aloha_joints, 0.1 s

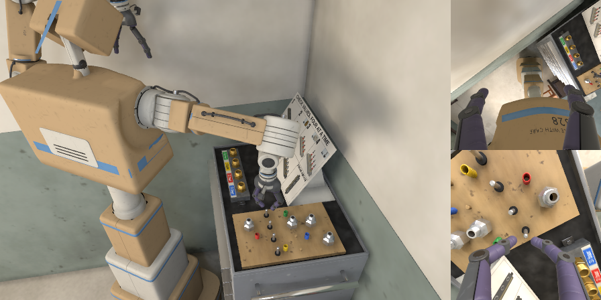R joints 60 95 -100 117 -52 -15 17, 167 -510 74, 0 0 -100, 0 100 0, 23, tips 0 -23 146, 0 16 146. L joints 167 -4 -128 87 -41 79 -79, 295 60 535, 0 0 -100, 0 -100 0, 126, tips 0 75 146, 0 -74 147. Torso joints 755. Base. Camera -552 -729 941, 69 36 -63, 42 -91 -6
[2.914, -0.078, -2.230, 1.520, -0.720, 1.371, -1.374, 1.00, 0.000, 0.075, 0.146, 0.000, -0.074, 0.147, 1.045, 1.655, -1.742, 2.040, -0.914, -0.257, 0.298, 0.18, 0.000, -0.023, 0.146, 0.000, 0.016, 0.146, 0.755, 0.000, 0.000, 0.000]

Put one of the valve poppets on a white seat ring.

[2.914, -0.079, -2.230, 1.519, -0.720, 1.371, -1.374, 1.00, 0.000, 0.075, 0.146, 0.000, -0.074, 0.147, 1.009, 1.614, -1.776, 1.992, -0.841, -0.269, 0.278, 0.16, 0.000, -0.022, 0.146, 0.000, 0.018, 0.147, 0.755, 0.000, 0.000, 0.000]
